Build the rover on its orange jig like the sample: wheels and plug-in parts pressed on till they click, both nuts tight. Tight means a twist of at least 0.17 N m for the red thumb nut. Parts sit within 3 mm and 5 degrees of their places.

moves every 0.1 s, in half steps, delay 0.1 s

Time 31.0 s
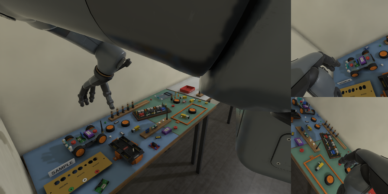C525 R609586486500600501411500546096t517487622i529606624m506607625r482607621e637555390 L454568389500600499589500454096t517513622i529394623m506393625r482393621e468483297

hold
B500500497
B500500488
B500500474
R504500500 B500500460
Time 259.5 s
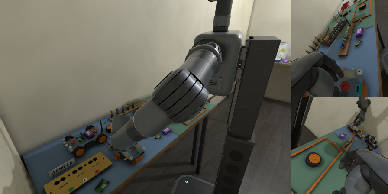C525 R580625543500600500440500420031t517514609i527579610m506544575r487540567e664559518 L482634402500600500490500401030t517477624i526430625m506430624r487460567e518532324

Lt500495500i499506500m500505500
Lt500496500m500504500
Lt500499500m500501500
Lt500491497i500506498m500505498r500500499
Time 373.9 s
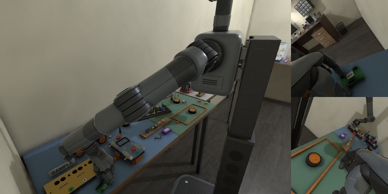C525 R581625543500600500440500420031t517514609i527579610m506544575r487540567e664559518 L453651370502600501409501541011t524474625i526427625m506465577r488467567e491552353

Lt504490498i499510498
hold
hold
L502482501
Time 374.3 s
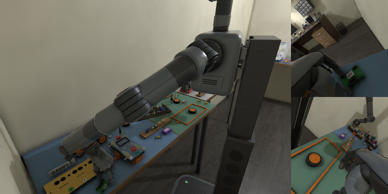C525 R581625543500600500440500420031t517514609i527579610m506544575r487540567e664559518 L453651370502600501409502541011t526475625i526428625m506465577r488467567e491552353

L506458509500502500500
L517442529500508500500
L531440552500512500500
L542444569500516500500
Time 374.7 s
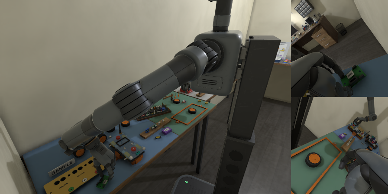C525 R580625543500600500440500420031t517514609i527579610m506544575r487540567e664559518 L455644373502600501410501543011t528475625i526428625m506465577r488467567e491546350

L547452576500518500500
L547462579500518500500
L548470582500518500500
L550476583500520500500
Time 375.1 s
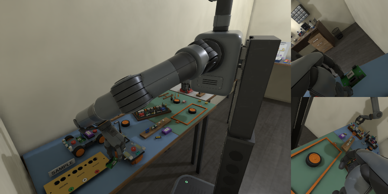C525 R581625543500600500440500420031t517514609i527579610m506544575r487540567e664559518 L465634389501600500416501554011t528475625i526428625m506465577r488467567e490541349

L551482584500520500500
L550492583500518500500
L547504576500516500500
L533518553500512500500
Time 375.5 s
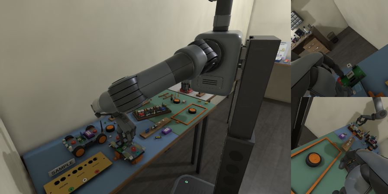C525 R581625543500600500440500420031t517514609i527579610m506544575r487540567e664559518 L475630406500600500425500566011t528475625i526428625m506465577r488467567e487544355

L517526529500508500500
L506518509
L503508502
hold
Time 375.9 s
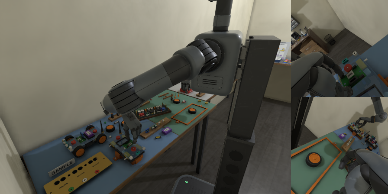C525 R581625543500600500440500420031t517514609i527579610m506544575r487540567e664559518 L480634414500600500429500571011t528475625i526428625m506465577r488467567e485549361

R500500500
hold
L497500501500504500500
L497502501498508499500
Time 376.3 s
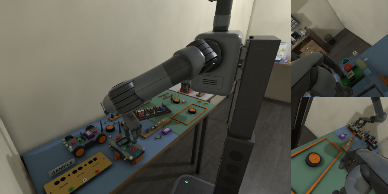C525 R581625543500600500440500420031t517514609i527579610m506544575r487540567e664559518 L480634414500600500429500571011t528475625i526428625m506465577r488467567e485550361

L496502502498512499500
L496502502498512499500
L499504502
L500506500
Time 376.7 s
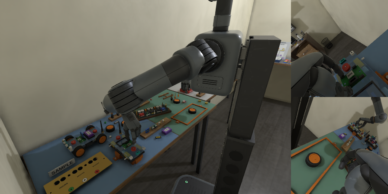C525 R580625543500600500440500420031t517514609i527579610m506544575r487540567e664559518 L480635415501600499435502576011t528475625i526428625m506465577r488467567e485550363

L501506498
L502506497
L504504498
L503504499
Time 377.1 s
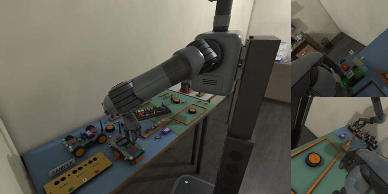C525 R580625543500600500440500420031t517514609i527579610m506544575r487540567e664559518 L480636414501600499435502576011t528475625i526428625m506465577r488467567e485550363

L502504501
L500506500
L500506500
L500504500
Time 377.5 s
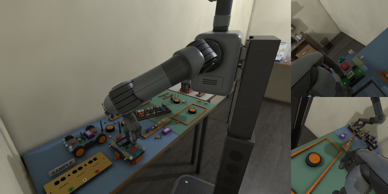C525 R581625543500600500440500420031t517514609i527579610m506544575r487540567e664559518 L480637414501600498435502576011t528475625i526428625m506465577r488467567e485551364

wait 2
L499502502
L496502502
L496502502502500501500
L495502504
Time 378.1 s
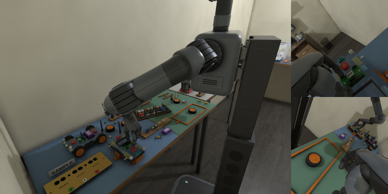C525 R581625543500600500440500420031t517514609i527579610m506544575r487540567e664559518 L480637415501600498435502576011t528474625i526428625m506465577r488467567e485551364

L495504504502500501500
L495504504503500502500
L499504502
L500504500
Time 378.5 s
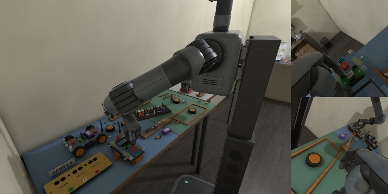C525 R581625543500600500440500420031t517514609i527579610m506544575r487540567e664559518 L479638415500600500435500576011t528474625i526427625m506466577r488467567e485551364

hold
L500504500
hold
hold
Lt494513499i500499499
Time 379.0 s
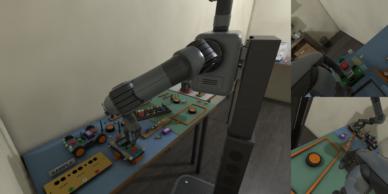C525 R581625543500600500440500420031t517514609i527579610m506544575r487540567e664559518 L479638415499600500435499576011t528474625i526427625m506465577r488467567e485551364

Lt491520498
Lt490518498i500499499
Lt491518498
L499502506t494521500
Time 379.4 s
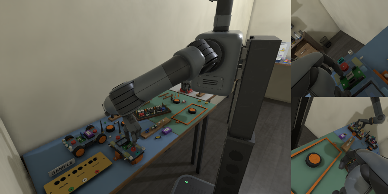C525 R581625542500600500440500420031t517514609i527579610m506544575r487540567e664559518 L480638414499600500435500576018t521480622i526426624m506466577r488467567e485551363

Lt500520501i500501501
Lt507505502
Lt513498501i500502501
Lt514497500i500504500
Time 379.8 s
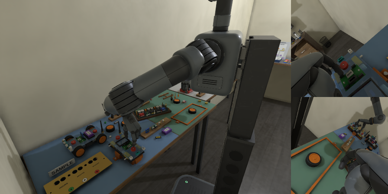C525 R581625543500600500440500420031t517514609i527579610m506544575r487540567e664559518 L479638415499600500435499576039t522501624i526425625m506466577r488467567e485551364

Lt511500500i500505500
Lt499501501i500505499
L500500500t492501501i500504498
Lt491500501
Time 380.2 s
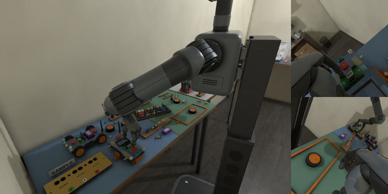C525 R581625543500600500440500420031t517514609i527579610m506544575r487540567e664559518 L479638415499600500435500576036t531500624i526428625m506466577r488467567e485551364

L499492502i500502498
L499484502t496500500i500501499
L499478502t496500500i500499501
L500480500t499500500i500497502
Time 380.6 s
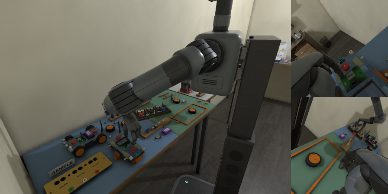C525 R580625543500600500440500420031t517514609i527579610m506544575r487540567e664559518 L479636415499600500435499576036t523499625i526429623m506465577r488467567e485550363

L500488500
hold
Li500501500
hold
L498500499t494502499i500498500m500494521r499493499
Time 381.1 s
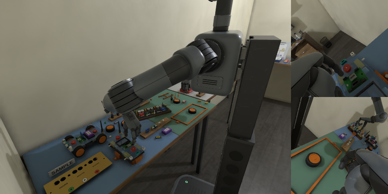C525 R580625543500600500440500420031t517514609i527579610m506544575r487540567e664559518 L479634415499600500435499576037t522500625i526427625m506465577r488467567e485549362

L498500492497500498500t494496499m500459548
L499500483493498496500t496492499
L500500481492496495500t499491500
L500502481493496493500t500490500
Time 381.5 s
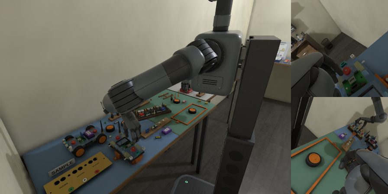C525 R581625543500600500440500420031t517514609i527579610m506544575r487540567e664559518 L479634413501600497434503575050t517494624i526425625m506430623r487460566e485549362

L501502479493496493500t500490500
L501500479493496493500t500498499i500503499m500502499
L499500478493496493500t501482497i499511498m500510497r500500498
L501500479493496493500t500497500i500499500m500499500r500500501
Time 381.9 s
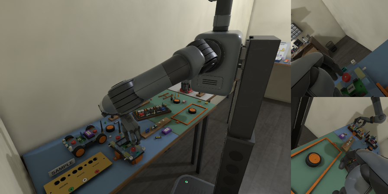C525 R580625543500600500440500420031t517514609i527579610m506544575r487540567e664559518 L479634408507599492432511573042t517485623i526427624m506426624r487460566e485549362

L500500481494496494500r500500501
L499502483494496494500
L500502488
L500502496
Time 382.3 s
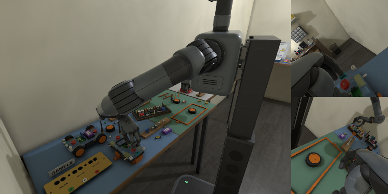C525 R580625543500600500440500420031t517514609i527579610m506544575r487540567e664559518 L480634404512599488431517570041t517482624i526425625m506425624r487460567e485550362

L500504500
hold
L500504500
L500506500
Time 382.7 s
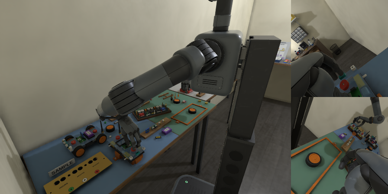C525 R581625543500600500440500420031t517514609i527579610m506544575r487540567e664559518 L480635404512599488431517570041t517482624i526424625m506424624r487460567e485550362

L500506500
L500510500
L501516498t499501500
L501522498
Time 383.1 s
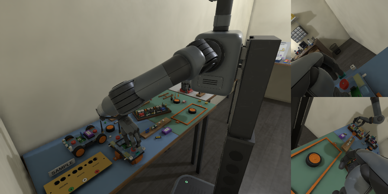C525 R581625543500600500440500420031t517514609i527579610m506544575r487540567e664559518 L479635404511599488431516570039t517480623i526424625m506424624r487460567e485550362

L502528497
L503534495t499504501
L504540493t498506501
L506544490t498508502
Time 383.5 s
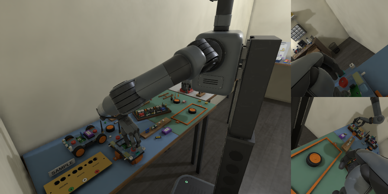C525 R581625543500600500440500420031t517514609i527579610m506544575r487540567e664559518 L479636405509599489430514570036t518477622i526424625m506424624r487460567e485550362

Lt497510502
L494504499501500498500t497512503
Lt496513503
Lt497512502
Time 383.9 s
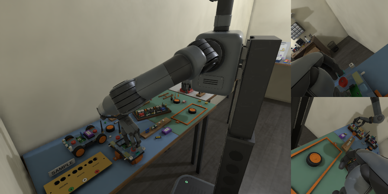C525 R581626543500600500440500420031t517514609i527579610m506544575r487540567e664559518 L478635405506599491430511571042t517483624i526424625m506424624r487460567e485550361

R500500500 Lt500501500
L502500501498500499500t501500500
L501502503t501499500
R500500500 L500500500t501499500
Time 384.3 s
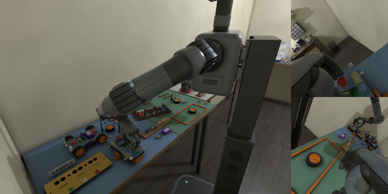C525 R581625543500600500440500420031t517514609i527579610m506544575r487540567e664559518 L478636405508599490430513570044t516485624i526424625m506424624r487460567e485550361

L501498498
L503494495t500499499
R500500500 L507490493
L511490490t500498500
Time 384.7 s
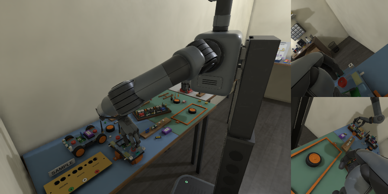C525 R581625543500600500440500420031t517514609i527579610m506544575r487540567e664559518 L479635405508599490430513570043t517483624i526424625m506424624r487460567e485550361

L512492489t500499500
L508496491
L504500493
L502500497
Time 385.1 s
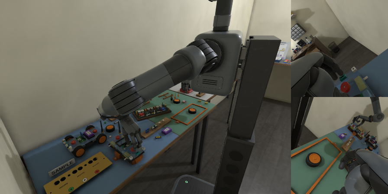C525 R581625543500600500440500420031t517514609i527579610m506544575r487540567e664559518 L481634403508599490430513570041t517482623i526424625m506424624r487460567e486548359

hold
hold
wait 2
L489498507
L476496511
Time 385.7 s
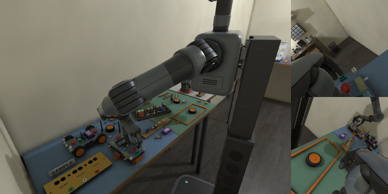C525 R581625543500600500440500420031t517514609i527579610m506544575r487540567e664559518 L481634402508599490430513570041t517482623i526424625m506424624r487460567e486548358

L471500508
L475508503
L485514498
L493514496
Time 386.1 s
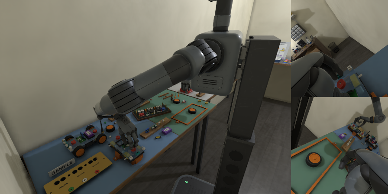C525 R581625543500600500440500420031t517514609i527579610m506544575r487540567e664559518 L476634404509599490430513570041t517482623i526424625m506424624r487460567e485549361

L501508494
L504500493
L506498494
L506498494
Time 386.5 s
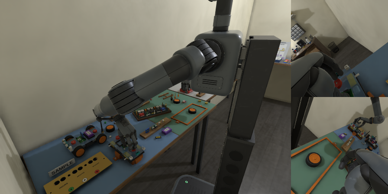C525 R581625543500600500440500420031t517514609i527579610m506544575r487540567e664559518 L475636403508599490430513570041t517482623i526424625m506424624r487460567e485549361

L506498494
L505498496
L505500496
L505500496
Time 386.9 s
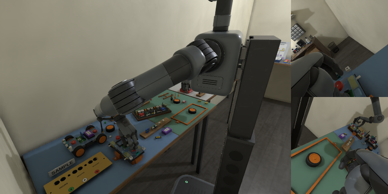C525 R581625543500600500440500420031t517514609i527579610m506544575r487540567e664559518 L476635402508599490430513570041t517482623i526424625m506424624r487460567e486549360

hold
hold
L501500498
Lt500498500
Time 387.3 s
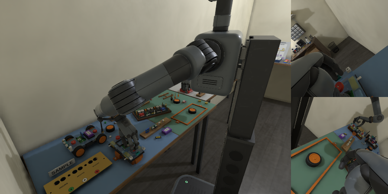C525 R581625543500600500440500420031t517514609i527579610m506544575r487540567e664559518 L477635402508599490430513570043t517483623i526424625m506424624r487460567e486548359

hold
hold
Lt500498500
hold
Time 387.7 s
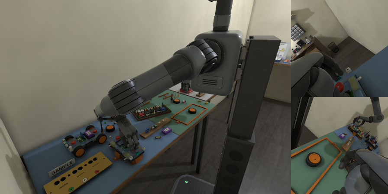C525 R581625543500600500440500420031t517514609i527579610m506544575r487540567e664559518 L477635401508599490430513570042t517482624i526424625m506424624r487460567e486548359

L500500500500496500500
L503500499500492500500
L503500499500488500500
L503500499500488500500t500501500
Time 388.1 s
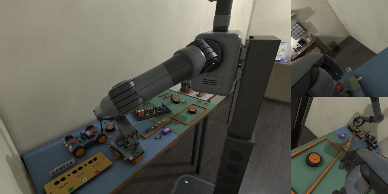C525 R581625543500600500440500420031t517514609i527579610m506544575r487540567e664559518 L477635401509599490428513568040t517481624i526424625m506424624r487460567e486548359

L504500500500488500500
L503500502500488500500
L502500501500490500500
L502500501500492500500
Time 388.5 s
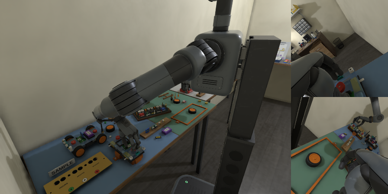C525 R581625543500600500440500420031t517514609i527579610m506544575r487540567e664559518 L478635401509599491422513562041t517482624i526424625m506424624r487460567e487549358

L500500500500494500500
L500500500
hold
hold
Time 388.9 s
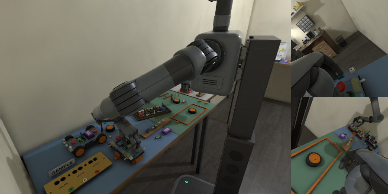C525 R581625543500600500440500420031t517514609i527579610m506544575r487540567e664559518 L478635402510599491420513558041t517482624i526424625m506424624r487460567e487549357

hold
hold
L502492504502504501500
L504486509502506501500
L504488517502510504500
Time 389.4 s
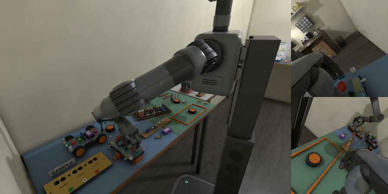C525 R581625543500600500440500420031t517514609i527579610m506544575r487540567e664559518 L479634402509599492421512560041t517482624i526424625m506424624r487460567e487548357

R500500500 L503496521504512505500
L505500522505512503500
L505502522505512503500
L503502521504514505500
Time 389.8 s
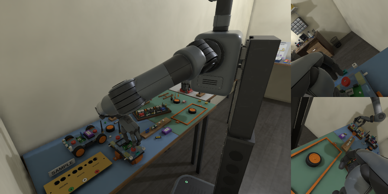C525 R581625543500600500440500420031t517514609i527579610m506544575r487540567e664559518 L479633407506600494426509566041t517482624i526424625m506424624r487460567e486548359

L503500521504514505500
L505500522505514503500
L505500522505512503500
L504502519504512505500
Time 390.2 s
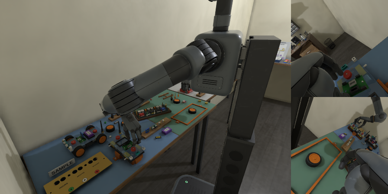C525 R581625543500600500440500420031t517514609i527579610m506544575r487540567e664559518 L480634411503600497433504574041t517482624i526424625m506424624r487460567e485549361

L504502517504510505500
L503500511503506502500
hold
hold
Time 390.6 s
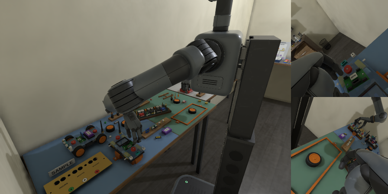C525 R581625543500600500440500420031t517514609i527579610m506544575r487540567e664559518 L481634414500600499437500578041t517482624i526424625m506424624r487460567e485549362

hold
Lt508501500m500513501r501507500
Lm500521492
Lm500521491r501505501
Lm500519489
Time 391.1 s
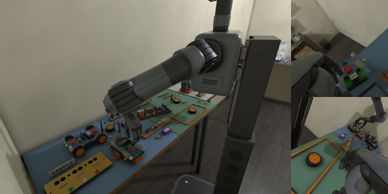C525 R581625543500600500440500420031t517514609i527579610m506544575r487540567e664559518 L481634414500600499437500578034t524483624i526424625m506441620r487466567e485549362

Lm500517487
Lm500516486
Lm500514485
Lm500509486
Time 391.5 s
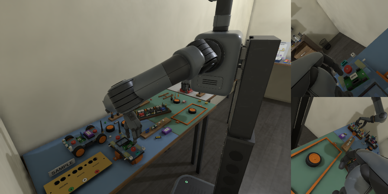C525 R581625543500600500440500420031t517514609i527579610m506544575r487540567e664559518 L481634414500600499437501578023t525483624i526424625m506463604r488467568e485549362

Lm500505489
Lm500501492
Lm500499493
Lm500499493
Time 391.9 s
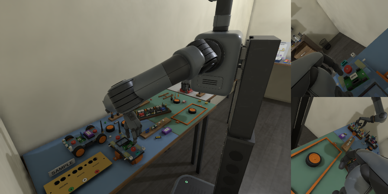C525 R581625543500600500440500420031t517514609i527579610m506544575r487540567e664559518 L481634414500600499437501578020t525483624i526424625m506469589r488467568e485549362

L501502498m500498493
L500508496m500498494
L500514493m500497494
L501516494m500498495
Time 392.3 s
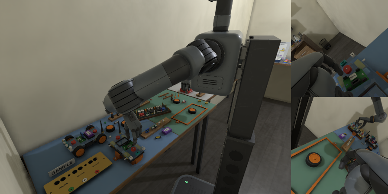C525 R581625543500600500440500420031t517514609i527579610m506544575r487540567e664559518 L481635414500600499437501578021t525483624i526424625m506467580r488467568e485549362

L501516498
L500510500m500500499
Li500499500
hold
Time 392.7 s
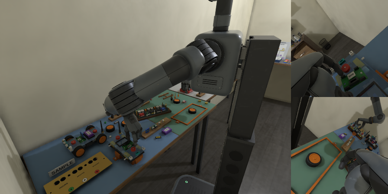C525 R581625543500600500440500420031t517514609i527579610m506544575r487540567e664559518 L481637414500600499437501578022t525483624i526425625m506465576r488467568e485551363

Li500498500
Lt500494500i500499500
Lt500492500i499509500
Li499511500
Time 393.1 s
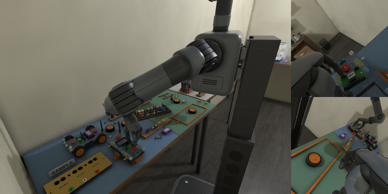C525 R581625543500600500440500420031t517514609i527579610m506544575r487540567e664559518 L481637413500600499437501578019t525480624i526425625m506465576r488467568e485550363

hold
Lt500496500
Lt500494500
Lt500491500
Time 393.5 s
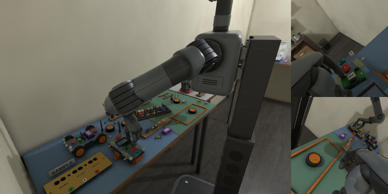C525 R581625543500600500440500420031t517514609i527579610m506544575r487540567e664559518 L481637413500600499437501578014t525478624i526430625m506465576r488467568e485550362

Lt500489499
L500502500t501488498
Lt501488497
hold
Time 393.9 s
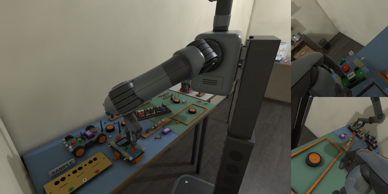C525 R581625543500600500440500420031t517514609i527579610m506544575r487540567e664559518 L481637413500600500437500578012t524476625i526429626m506465576r488467568e485550363

hold
L500500500499498494500
L497498501499494490500
L495498504498490492500
